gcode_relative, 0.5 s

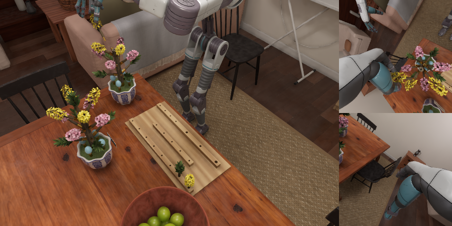R 469 -504 1114, 0 0 -100, 100 0 0, 119, tips 21 -14 152, 30 130 154, 6 130 155. L 632 -102 1280, 47 38 -80, 20 83 51, 21, tips 21 -29 153, 22 -85 154, 9 -54 84. Base. Camera 1083 948 1866, -42 -50 -76, -75 66 -1

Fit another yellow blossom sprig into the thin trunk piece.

T2 G91 G1 X-37.2 Y-35.6 Z-54.0 A2.0 B2.3 C-7.1 S5.6
